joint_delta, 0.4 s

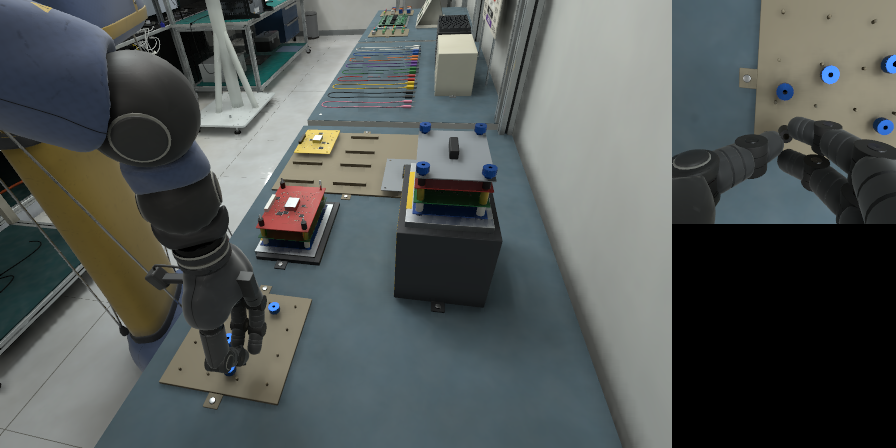R joints 72 91 -108 107 -55 -10 28, 433 -710 79, 1 0 -100, 27 96 0, 0, tips 0 -12 176, 15 13 179, -15 5 176. Torso joints 903. Base. Camera 570 -1029 538, 3 78 -62, 99 -10 -7

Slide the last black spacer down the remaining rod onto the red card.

R515480544559430490581501t500507497i500490496m500500500 B500500500
